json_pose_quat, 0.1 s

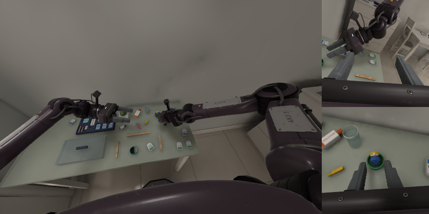R 567 -78 73, 69 27 -67, 36 -93 0, 32. L 461 97 238, -15 -97 -20, -94 7 34, 76. Base. Head -9 50. Camera 132 -11 667, 64 -10 -77, -15 -99 0
{"right": {"position": [0.567, -0.078, 0.073], "rotation": [0.074, -0.899, -0.168, -0.397], "gripper": 0.032}, "left": {"position": [0.461, 0.097, 0.238], "rotation": [0.546, 0.601, -0.489, 0.319], "gripper": 0.076}, "base": [0.000, 0.000, 0.000], "head": [-0.151, 0.869]}

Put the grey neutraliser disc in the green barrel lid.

{"right": {"position": [0.540, -0.089, 0.079], "rotation": [0.058, -0.934, -0.150, -0.319]}, "left": {"position": [0.499, 0.105, 0.215], "rotation": [0.499, 0.705, -0.439, 0.246], "gripper": 0.054}}
